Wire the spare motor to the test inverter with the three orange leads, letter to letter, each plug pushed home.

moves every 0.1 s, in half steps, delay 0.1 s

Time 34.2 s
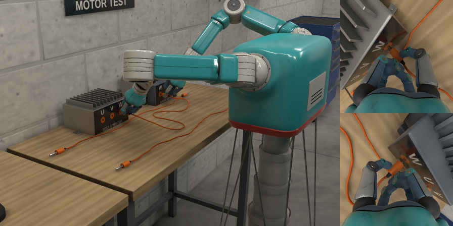C519 R498641700452585521541501591012t500480620i488500596m500504615r517500576e570546714 L457637635455583533559500581011t500517619i488500597m500493617r517500576e478571548

hold
hold
hold
Lt500512500m500492500
Lt500514500
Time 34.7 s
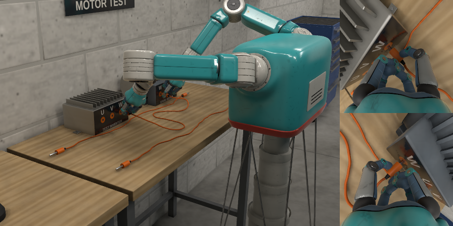C519 R497641701452585521541501591011t500480620i488500596m500504614r517500576e569544712 L457637635455583533559500581011t500518619i488500597m500493617r517500576e478571548

L498496501t500513499m500491499
L500498500m500489502
Lm500488505
Lm500493505
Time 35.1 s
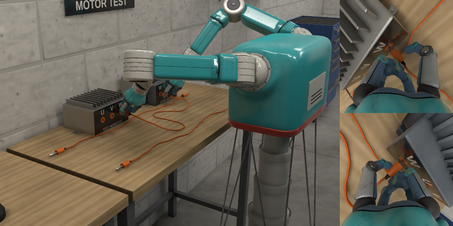C519 R497641701452585521541501591011t500480620i488500596m500504614r517500576e569544712 L457637635455583533559500581033t500531618i488500597m500485616r517500576e477571549

Lm500497504
Lm500499503
hold
hold
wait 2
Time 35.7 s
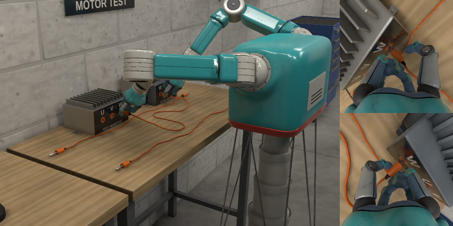C519 R497641701452585521541501591011t500479620i488500596m500504614r517500576e569544712 L456637635455583533559500581042t500532618i488500597m500476623r517500576e477571549

L498500500
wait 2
L500498500
hold
Rt500496500m500507504
Rt500486499m500508500
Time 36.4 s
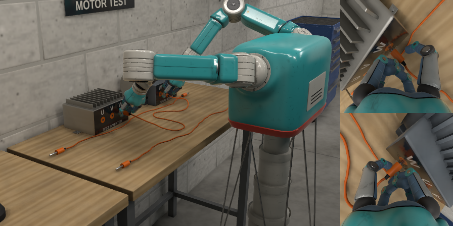C519 R497641701452585521541501591012t500479620i488500596m500504614r517500576e569544712 L456637635455583533559500581042t500532618i488500597m500476623r517500576e477571549

Rm500508500
Rm500509499
R502496499m500515506
Rm500511506
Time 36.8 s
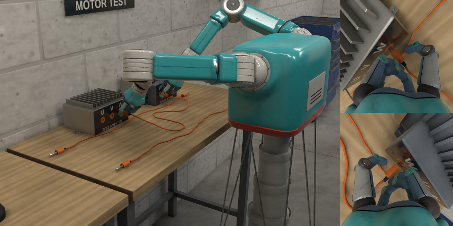C519 R496641701452585521541501591034t500466619i488500596m500513614r517500576e569545712 L456637636455583533559500581042t500532618i488500597m500476623r517500576e477571549

Rm500505505
Rm500502504
Rm500501503
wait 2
R515496489504508507500 L512498493500494500500
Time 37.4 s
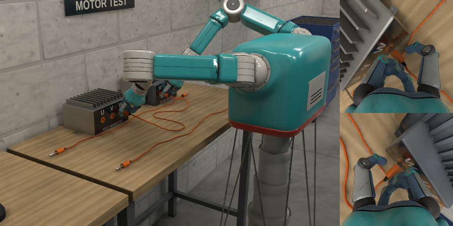C519 R496641701452585521541501591044t500465619i488500596m500523623r517500576e569545712 L456637636455583533559500581042t500532618i488500597m500476623r517500576e477571549

R528496480507518512500 L521496489501490502500
R528496478507518512500 L522496487501490502500
R521496482506514510500 L517496490501492502500
R511496490505508505500 L510498494
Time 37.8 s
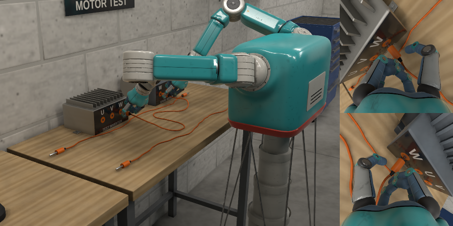C519 R500640698448580530551500586044t500465619i488500596m500523623r517500576e568543709 L460637633452582531554500584042t500532618i488500597m500476623r517500576e478571548

L505498497500498500500
hold
hold
hold
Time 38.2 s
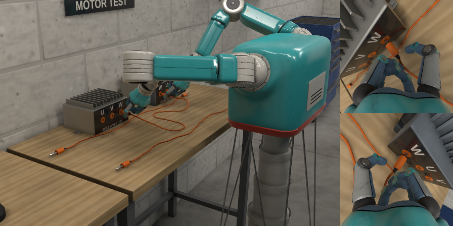C519 R501640697448579533553500585044t500465619i488500596m500523623r517500576e568543708 L460637633452582530553500585042t500532618i488500597m500476623r517500576e478571548

hold
hold
L502496499
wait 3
Lt500495502m500509500
Lt500488506m500513498
Lm500515495
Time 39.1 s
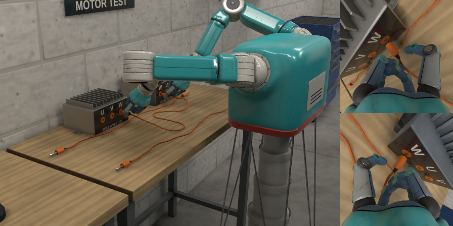C519 R501640697448579533552500585044t500465619i488500596m500523623r517500576e568543708 L460637633452582530553500585036t500530619i488500597m500480623r517500576e478571548

Lt500486503m500516493
Lt500488500m500515493
Lm500513493
Lt500496500m500510495
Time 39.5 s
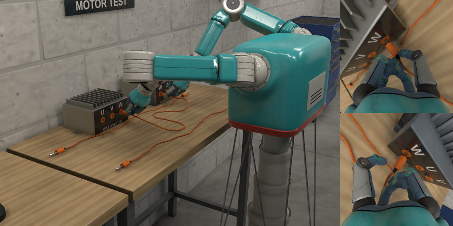C519 R501640697448579533552500585044t500465619i488500596m500523623r517500576e568543708 L460637633452582530553500585003t500514624i488500597m500498617r517500576e478571548

Lt500491496m500513492
Lt500487492m500513491
hold
Lt500487492
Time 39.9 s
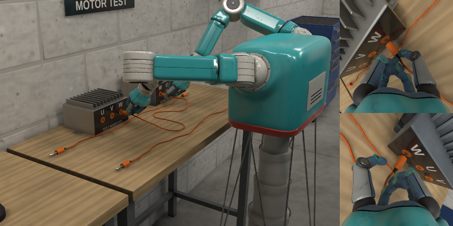C519 R501640697448579533552500585044t500465619i488500596m500523623r517500576e568543708 L460637633452582530553500585001t500514624i488500597m500499617r517500576e478571548

Lt500487493
Rt500496502m500491501
Rt500514500m500487497
Rt500516504m500485495
Rt500516503m500484492
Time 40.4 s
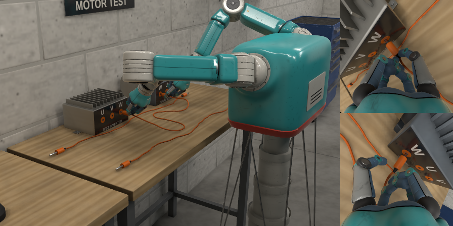C519 R501640697448579533552500585031t500471621i488500596m500515622r517500576e568543708 L460637633452582530553500585002t500515624i488500597m500499617r517500576e478571548

Rt500516500m500485493
Rt500510500m500487494
Rm500488493
Rt500511497m500487492
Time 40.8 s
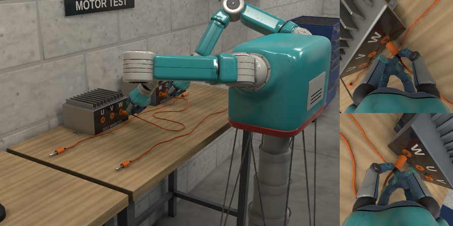C519 R501640697448579532552500585003t500485624i488500596m500502617r517500576e568543708 L460637633452582530553500585002t500514624i488500597m500499617r517500576e478571548

Rt500517491m500487491
R500498500t500520488
Rt500518490
Rt500515492
Rt500512493
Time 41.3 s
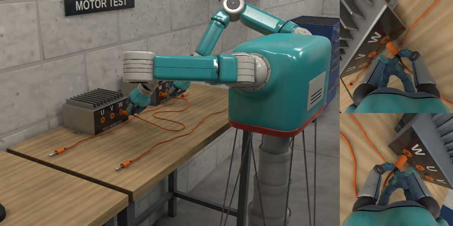C519 R501640697448579532552500585001t500488624i488500596m500502618r517500576e568543708 L460637633452582530553500585001t500514624i488500597m500499617r517500576e478571548

L500498502
R495498505 L495498505
R488498507 L487496509
R483496510 L480496514
R478496515 L473498516e498494516
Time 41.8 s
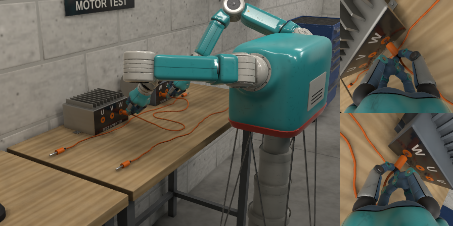C519 R501640697448579532552500585001t500488624i488500596m500502617r517500576e568543708 L460637633452583530553500585001t500514624i488500597m500499617r517500576e477571548

R475498519 L467498519e498498518
R470498521 L461498523e497504512
R470498521 Le498502510
hold
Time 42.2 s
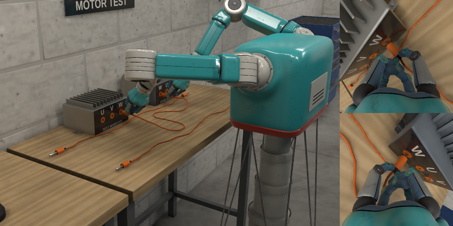C519 R501640697448580531552500586001t500488623i488500596m500502617r517500576e567544708 L459637634453583530554500584002t500515624i488500597m500500615r517500576e477571550

L466498522
hold
hold
R466498522 L464498522
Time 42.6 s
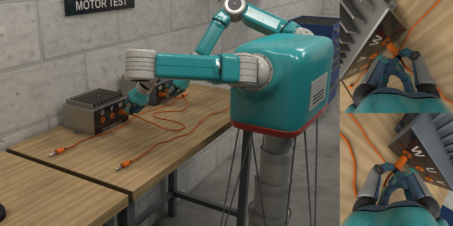C519 R501640697448580531551500586001t500488623i488500596m500502617r517500576e567544708 L459637634453583530554500584002t500515624i488500597m500500615r517500576e477570550

R461498525 L462496521
R461496525501502504500
R473498518 L463494524
L470500523
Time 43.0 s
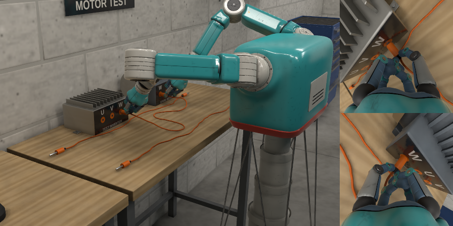C519 R498640699448580531552500586001t500488623i488500596m500503617r517500576e567545708 L457637635453583530554500584002t500515624i488500597m500499616r517500576e477570550

hold
L479500518
L478502515
hold
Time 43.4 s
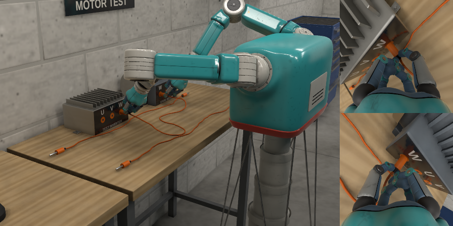C519 R498640699448579531551500586002t500488623i488500596m500503617r517500576e567545708 L457636635453583530553500585002t500514624i488500597m500499616r517500576e477570551

L478500515
hold
hold
R483496510 L485500511
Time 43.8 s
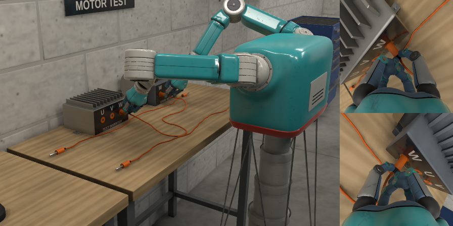C519 R498640699448579531551500586002t500488623i488500596m500503617r517500576e567545708 L457636635453583530553500585002t500514624i488500597m500499616r517500576e477571550

R490496506 L492498506
R500496502 L500500502
R505496497 L505500497
R505498497 L507500496
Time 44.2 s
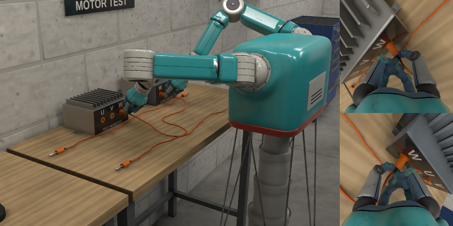C519 R499640699447579532552500585001t500488623i488500596m500502618r517500576e568544708 L458636635452582530553500585001t500513624i488500597m500498617r517500576e477570549

hold
hold
hold
Lt500512500m500490502
Lt500515500m500491500
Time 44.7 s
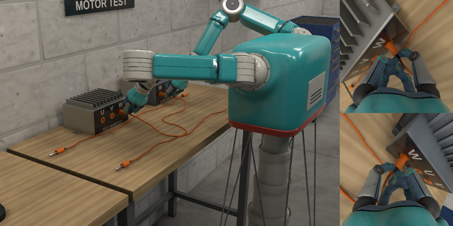C519 R499640698447579532552500585001t500488624i488500596m500502618r517500576e568544708 L458637635451582530553500585002t500514624i488500597m500499617r517500576e477571549

Lt500515501
L502496500m500489502
Lm500486505
Lm500484505
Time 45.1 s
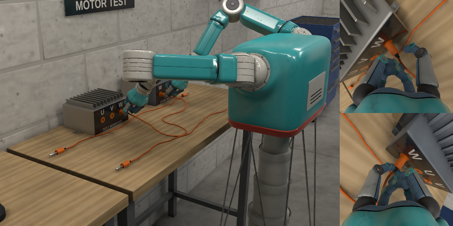C519 R499640698447579532552500585001t500488624i488500596m500502618r517500576e568544708 L458637634452582530553500585028t500529624i488500597m500488618r517500576e477571549

Lm500484504
hold
hold
hold
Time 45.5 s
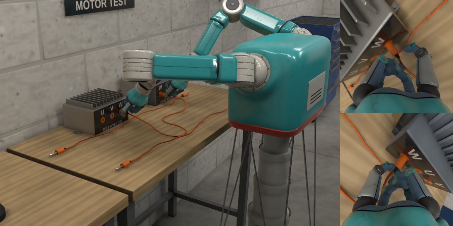C519 R499640699447579532552500585001t500487624i488500596m500502618r517500576e568544708 L458637634452582530553500585045t500530624i488500597m500472622r517500576e477571549

Rt500500498m500505503
Rt500488498m500509500
Rt500485501
Rt500485500m500509500
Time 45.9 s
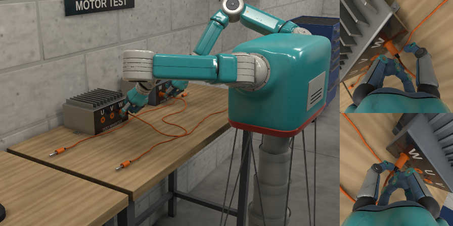C519 R499640698447579532552500585011t500482622i488500596m500506618r517500576e568544708 L458637634452582530553500585046t500530624i488500597m500470623r517500576e477571549

Rt500504497m500513503
Rt500513495m500515505
Rt500515495m500516504
Rt500509496m500512503
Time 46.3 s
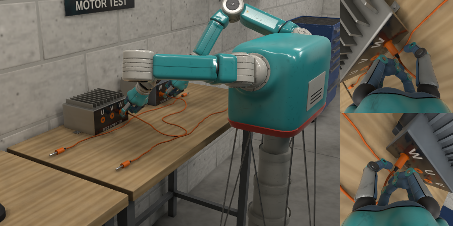C519 R499640698447579532552500585024t500483620i488500596m500520621r517500576e568544708 L458637634452582530553500585046t500530624i488500597m500470623r517500576e477571549

hold
Rt500504497
R502496499t500503496
Rt500502497
R502496499t500501497 L502496499
R500494492t500500497 L502494499
